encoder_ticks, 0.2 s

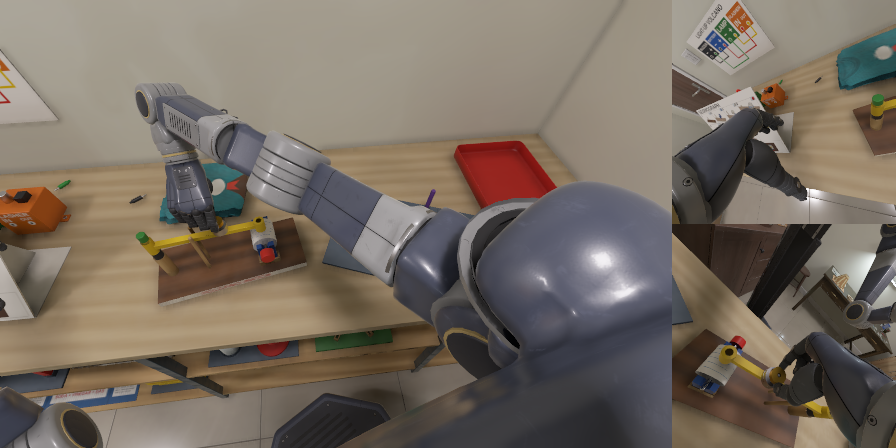R joints -12 83 -43 4 64 -115 -144, 554 -50 172, 2 1 -100, -95 30 -2, 11, tips 11 28 125, 16 63 126, 6 44 70, -10 40 63, -22 40 56. L joints 11 47 -1 94 7 -104 -6, 572 266 258, 0 0 -100, -100 0 0, 96, tips 15 12 123, 21 -106 124, 4 -106 125, -13 -107 122, -28 -104 102. Torso joints 622. Base. Camera 96 -41 675, 49 -35 -80, -57 -82 0
1912,2990,1560,2095,2771,734,411,11,11,28,125,16,63,126,6,44,70,-10,40,63,-22,40,56,2176,2583,2037,3113,2129,867,1976,96,15,12,123,21,-106,124,4,-106,125,-13,-107,122,-28,-104,102,622,0,0,2048

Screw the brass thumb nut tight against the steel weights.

1914,2989,1560,2099,2771,733,414,14,15,24,125,15,67,126,6,44,70,-10,40,63,-21,40,56,2176,2582,2036,3113,2128,867,1976,96,15,12,123,21,-106,124,4,-106,125,-13,-107,122,-28,-104,102,622,0,0,2048
